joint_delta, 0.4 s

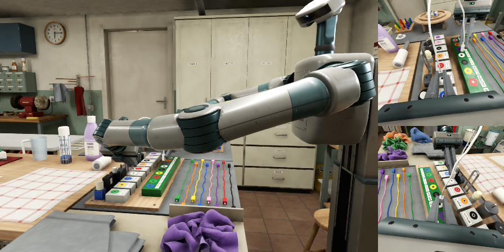R joints 73 45 -89 104 -95 32 -11, 664 -66 87, 32 71 -63, 91 -41 0, 12. L joints 74 27 -81 58 -54 62 -74, 768 62 85, 2 -78 -63, -100 -2 0, 12. Torso joints 731. Base. Camera 405 964 387, 14 -98 -16, -99 -15 0

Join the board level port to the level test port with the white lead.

R494498499495499496493488 L496498500496498498496488
